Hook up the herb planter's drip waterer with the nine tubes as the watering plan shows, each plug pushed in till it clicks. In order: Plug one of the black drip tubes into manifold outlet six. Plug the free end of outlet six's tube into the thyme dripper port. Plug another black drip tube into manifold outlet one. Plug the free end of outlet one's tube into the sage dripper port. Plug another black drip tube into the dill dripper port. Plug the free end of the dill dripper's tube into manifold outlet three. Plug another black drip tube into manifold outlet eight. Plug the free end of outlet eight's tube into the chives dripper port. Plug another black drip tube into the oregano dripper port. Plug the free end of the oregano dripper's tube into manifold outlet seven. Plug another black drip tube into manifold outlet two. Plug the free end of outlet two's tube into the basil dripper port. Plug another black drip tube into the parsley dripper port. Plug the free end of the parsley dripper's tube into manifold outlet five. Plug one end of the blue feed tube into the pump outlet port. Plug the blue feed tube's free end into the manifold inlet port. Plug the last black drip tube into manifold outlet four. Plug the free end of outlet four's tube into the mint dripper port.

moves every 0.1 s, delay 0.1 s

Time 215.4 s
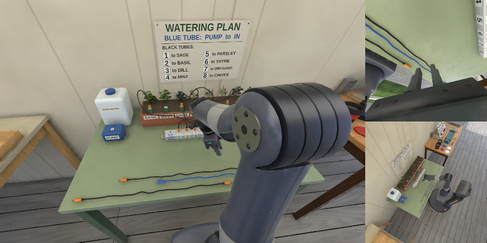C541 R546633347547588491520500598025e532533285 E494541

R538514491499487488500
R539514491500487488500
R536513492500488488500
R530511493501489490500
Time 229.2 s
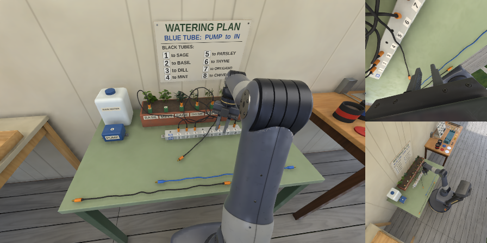C541 R541624370483594470586500450026e541542307 E494541

R461515491488510509500
R462516491488510509500
R461516491488511510500
R463515492489511510500
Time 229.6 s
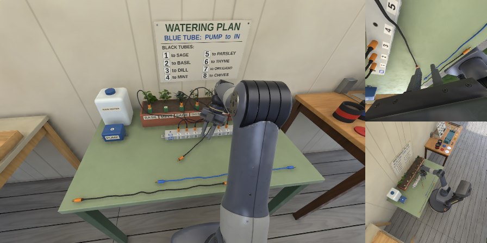C541 R523631366465584458577500436026e539546314 E494541

R465514492490510510500
R469513493492509509500
R475510494494507507500
R481508495496504504500
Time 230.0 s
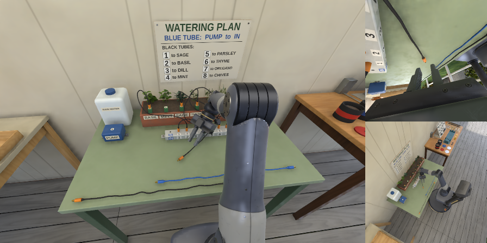C541 R509637363450572453568500427026e538550319 E494541

R487506496498502502500
R492503497
hold
hold
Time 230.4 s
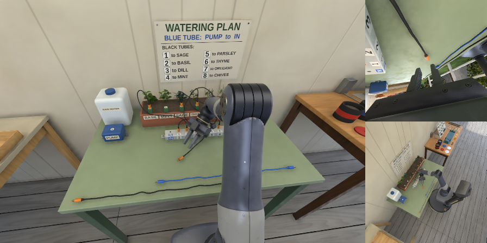C541 R505639362448571452567500426026e536550320 E494541

hold
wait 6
R498504495500499500497
R494510491
R491514488501498500500
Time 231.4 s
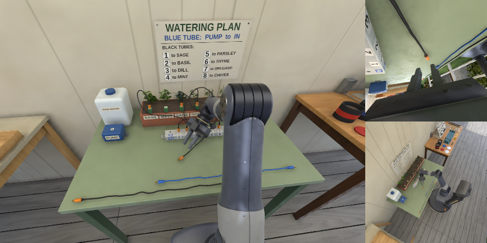C541 R504641361448571452567500426023e536550320 E494541

R490515486501497500500
R491515487
R493514489500499500500
R496512493
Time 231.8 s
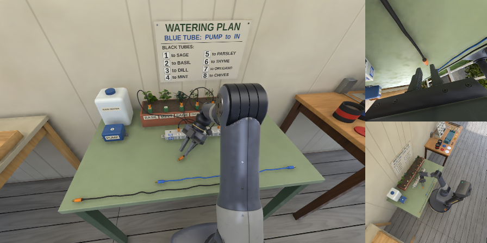C541 R500647356449571451570500428023e533551320 E494541

R498510497
R499508498
R500505499
hold
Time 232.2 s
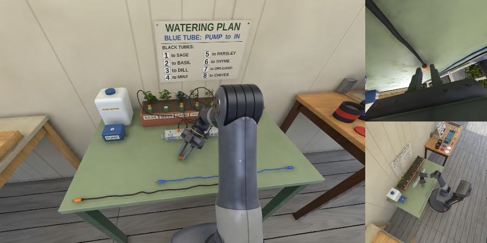C541 R499652354450571451570500428023e533552322 E494541

hold
R500499499500500500478
hold
hold
